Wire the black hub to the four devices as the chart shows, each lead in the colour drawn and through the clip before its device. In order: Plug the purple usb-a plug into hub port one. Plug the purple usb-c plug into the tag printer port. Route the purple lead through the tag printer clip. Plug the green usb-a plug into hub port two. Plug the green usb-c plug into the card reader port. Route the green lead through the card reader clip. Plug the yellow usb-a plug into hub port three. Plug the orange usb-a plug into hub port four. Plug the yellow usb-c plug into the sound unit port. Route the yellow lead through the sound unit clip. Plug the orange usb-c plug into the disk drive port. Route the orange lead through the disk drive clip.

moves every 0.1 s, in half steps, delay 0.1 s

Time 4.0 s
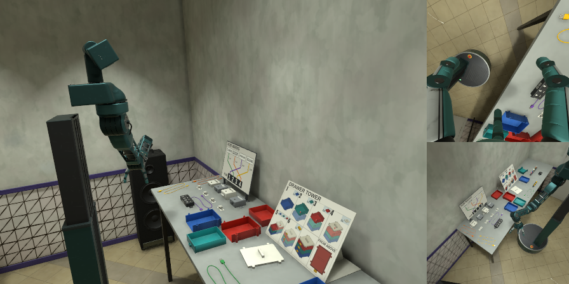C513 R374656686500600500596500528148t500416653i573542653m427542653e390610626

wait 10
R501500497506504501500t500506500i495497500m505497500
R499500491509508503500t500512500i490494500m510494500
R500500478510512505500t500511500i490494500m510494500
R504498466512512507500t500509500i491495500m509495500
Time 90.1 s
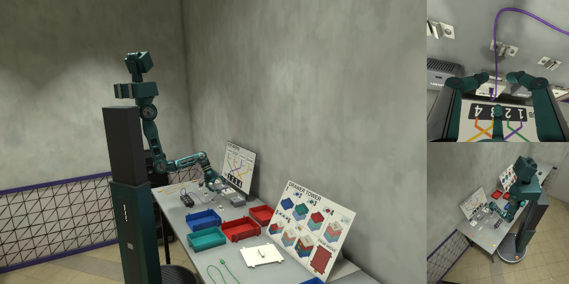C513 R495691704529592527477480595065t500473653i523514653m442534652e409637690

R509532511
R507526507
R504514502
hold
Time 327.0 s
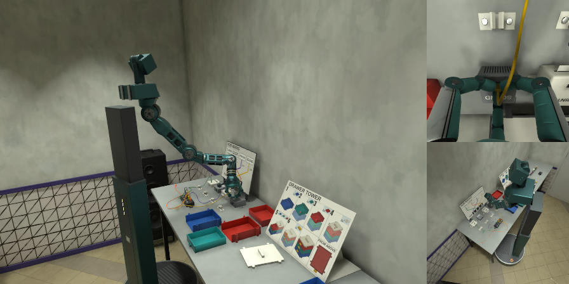C513 R522698681508600503515495599006t500488635i511506635m493504633e456622696

R501510502t500511493i485491488m511493491
R503514501t500512491i483490486m513492489
R503518501t500514489i481489483m515491486
R501520502t500515489i481488482m516491485
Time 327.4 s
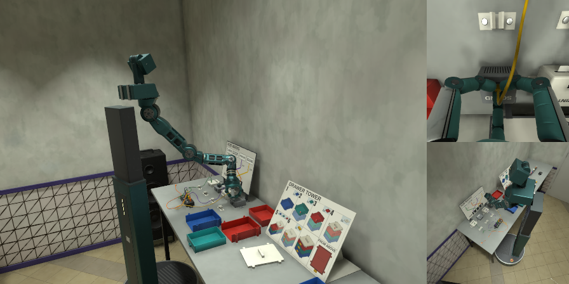C513 R522698681509600503515496599006t500488635i511506635m493504633e456621696

R501522502
R501524502m516491486
hold
R501524502
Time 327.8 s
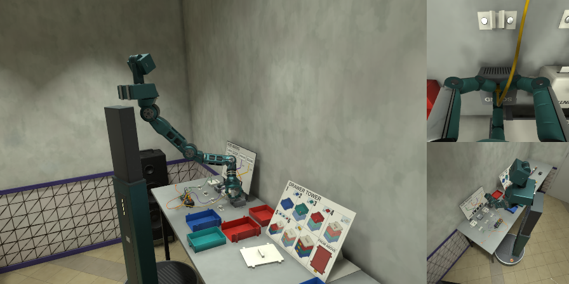C513 R522699681509600503515496599006t500488634i511507634m492504633e457620696

hold
hold
R501516502
R501510502
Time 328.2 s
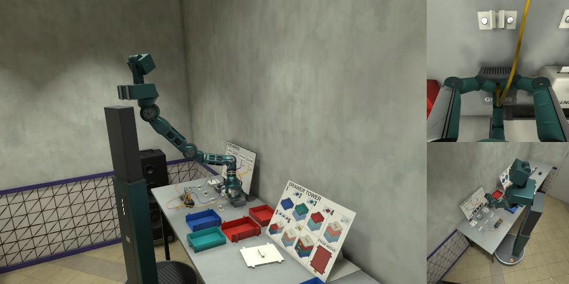C513 R522699681509600503515496599006t500488634i511507634m492504632e458620696

R500506500
R498502501
hold
R498502501
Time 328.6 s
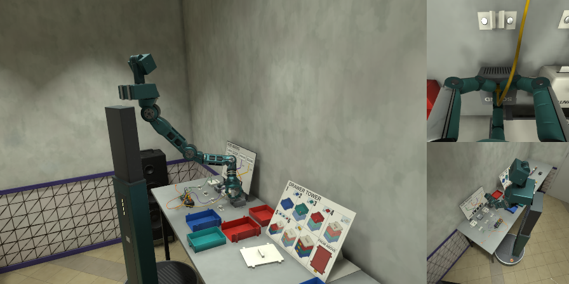C513 R522699681509600503515496599006t500488635i511506635m493504633e456622696

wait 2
R500500500t500508495i489494492m509495493
Rt500500499i499500500m501500500
R500498500t500499500i501500500m499500500
R500496500t500498500i501501500m498501500
R500486500t500498500i502501500m498501500
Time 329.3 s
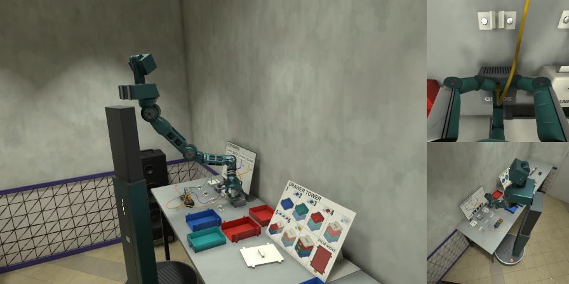C513 R522699681508600503515495599008t500486635i512507636m492505634e456622696

R500478500501500497500t500497500i502501500m498501500
R504474502506500487500t500494500i506503500m493504501
R507474503510500475500t500495501i504503500m493504502
R507472503511500469500i503502501m494504502
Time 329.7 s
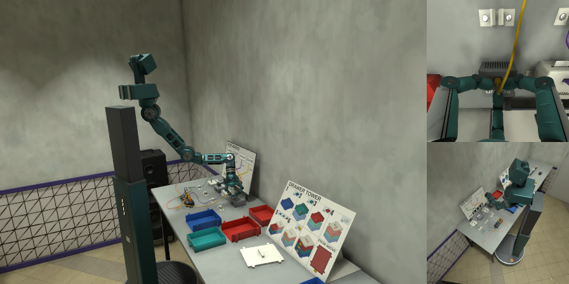C513 R523694681515599506514492599017t500481635i516509636m488507634e453624696

R507472503512500471500
R507476503509500480500m498501501
R503484501
hold
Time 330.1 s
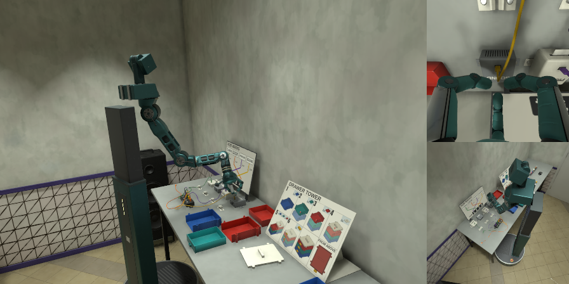C513 R524688682532594513512483598024t500479636i518510637m483510636e442631694

hold
R500500500
hold
hold
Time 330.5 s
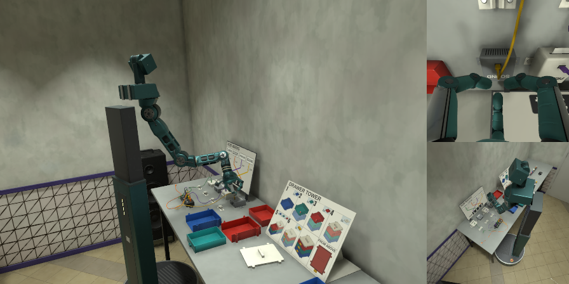C513 R524688682532594513512483598024t500479636i518510637m483510636e442631694

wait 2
Rt500503507i495497504m501499505
Rm485509508
Rt500502507i497498505m480511508
Rt500500504i501501506m479512507
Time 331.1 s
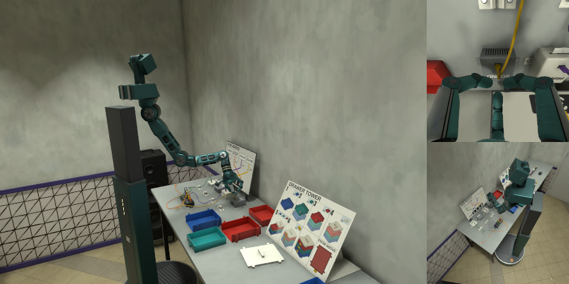C513 R524688682532594513512483598022t500481642i515509640m481511640e442631694

Rt500499503i504502506m483510505
Ri505503506m488507504
Rt500499501i506503506m490506503
Rt500499501i506503506m491505503
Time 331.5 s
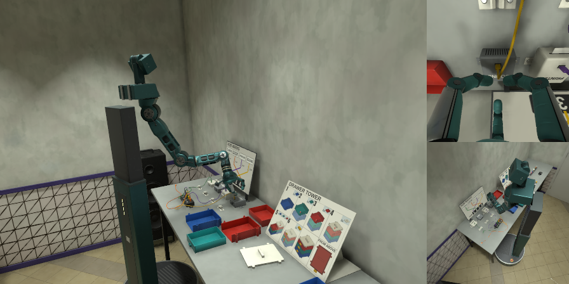C513 R524688682532594513512483598042t500481646i518510647m457525648e442631694

Rt500495504m492505503
Rt500492506m492505502
Rm493504501
hold
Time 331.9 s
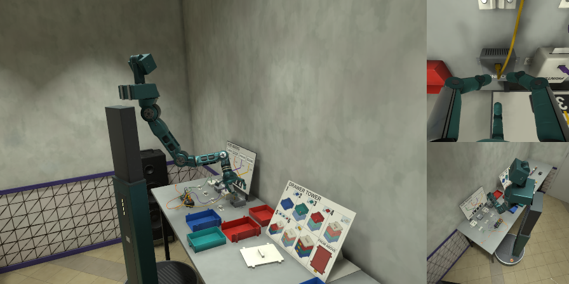C513 R524688682532594513512483598058t500476650i523513653m447531652e442631694

R497498499
R486492500499506498500
R470488498501512497500
R446490497501520494500
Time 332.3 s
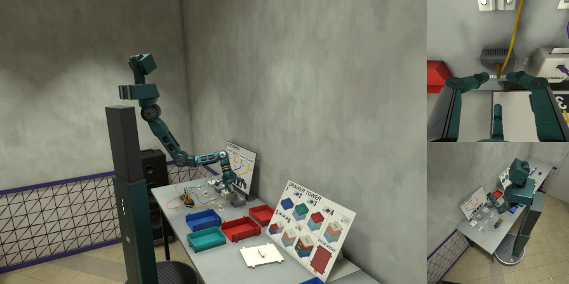C513 R523687682533594512514483598064t500473653i523514653m443533652e441631695

R426496493503526493500
R424504493503528493500
R436510494501524494500
R470522498501514497500
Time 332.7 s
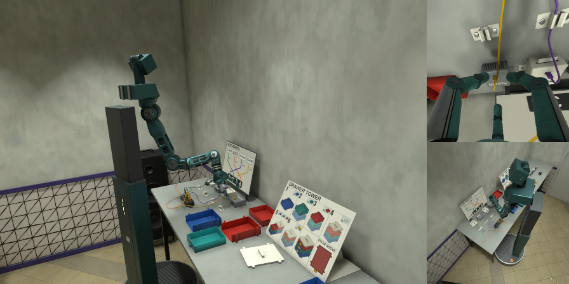C513 R510686680539592507530481593064t500473653i523514653m443533652e427637695

R503532501
R516532502
R514526503
R506514501
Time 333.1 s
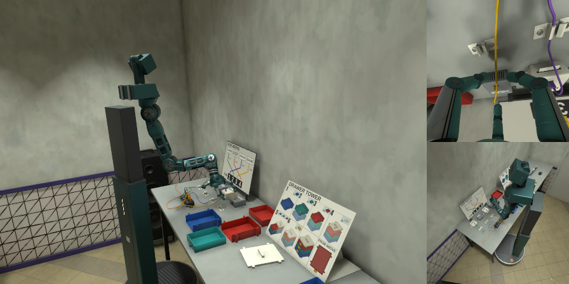C513 R507692680540591505535480591064t500473653i523514653m443533652e424638695

R500504500
hold
R500500500
hold
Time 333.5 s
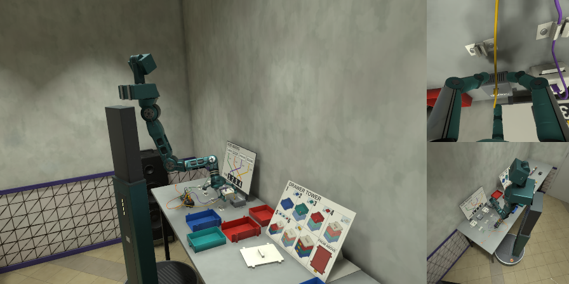C513 R508694680540591505535480591064t500473653i523514653m443533652e425638695

hold
Rt500512500i491495500
Rt500517500i489494501
Ri489493500
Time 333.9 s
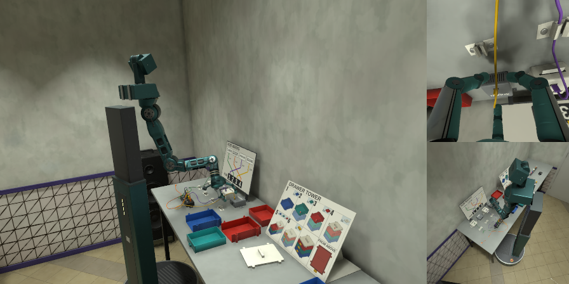C513 R508694680540592505535480591062t500475653i522513653m443533652e425638695

Ri491495499
hold
hold
hold
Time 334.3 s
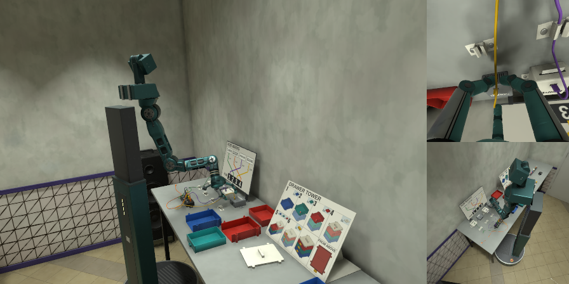C513 R508694680540591505535480591043t500489653i510506653m443533652e425638695

hold
hold
R488492489501492494500
R473486477502482492500
R460486469502476492500
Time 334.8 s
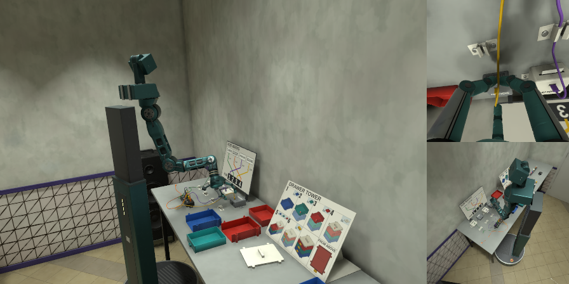C513 R506693679542591507531479593042t500490653i509505652m443533652e423638695

R457488463501474494500
R454492463501476497500
R455498467499480498500
R455500475498488504500
